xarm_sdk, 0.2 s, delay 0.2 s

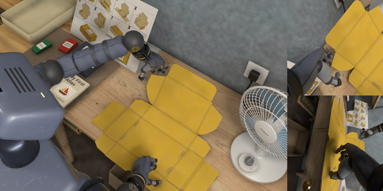R 367 -118 13, 58 -36 -73, 56 83 3, 45, tips 10 6 123, 15 90 124, 6 44 75, -10 40 66, -21 39 60. L 626 105 129, -19 1 -98, -93 31 19, 34, tips 16 -13 110, 15 -82 111, 6 -44 74, -10 -40 66, -21 -39 60. Base. Camera -30 -393 1116, 46 38 -80, 64 -77 1
right.set_servo_cartesian([366.9, -117.7, 12.7, 177.3, 42.7, 144.1])
right.set_gripper_position(403)
right.move_thumb(9.6, 6.3, 122.9)
right.move_index(15.0, 89.8, 123.8)
right.move_middle(6.1, 43.6, 74.7)
right.move_ring(-9.7, 39.8, 66.3)
right.move_little(-20.9, 38.8, 59.9)
left.set_servo_cartesian([625.8, 105.2, 129.3, 169.2, -2.8, -107.9])
left.set_gripper_position(304)
left.move_thumb(15.5, -13.2, 109.5)
left.move_index(15.0, -81.6, 110.6)
left.move_middle(6.4, -43.5, 74.3)
left.move_ring(-9.6, -40.1, 65.8)
left.move_little(-21.4, -38.9, 59.5)
base.move(0.0, 0.0, 0.0)

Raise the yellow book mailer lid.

right.set_servo_cartesian([367.1, -118.1, 1.8, 180.0, 42.0, 146.1])
right.set_gripper_position(415)
right.move_thumb(12.6, 9.3, 123.0)
right.move_index(23.0, 97.8, 123.9)
right.move_middle(6.1, 43.5, 75.0)
right.move_ring(-9.8, 39.9, 65.6)
right.move_little(-20.6, 38.8, 59.9)
left.set_servo_cartesian([581.8, 104.7, 157.4, 168.9, -2.9, -108.1])
left.set_gripper_position(288)
left.move_thumb(15.5, -13.2, 109.9)
left.move_index(15.0, -77.5, 109.7)
left.move_middle(6.5, -43.5, 74.4)
left.move_ring(-9.7, -40.1, 65.9)
left.move_little(-21.1, -38.8, 60.0)
